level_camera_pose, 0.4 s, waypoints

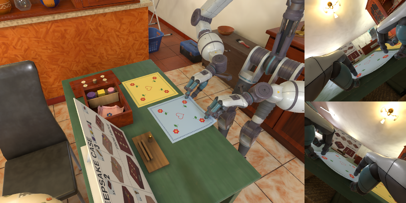R 204 677 797, -47 82 -33, -68 -58 -45, 12, tips 22 35 153, 23 81 154, 8 54 93. L 280 676 642, -55 81 -18, 77 58 25, 3, tips 22 -41 154, 24 -74 155, 9 -54 93. Base. Camera 695, 0 67 74, 100 0 0
R551669449453582467432442455012t500500500i500500500m500500500 L570669410445581482577558525003t500500500i500500500m500500500 B500500500

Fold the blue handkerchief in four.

R550667449456585470430447453004t500506500i500495500 L569667410449584484580554526001t499491500i501508500
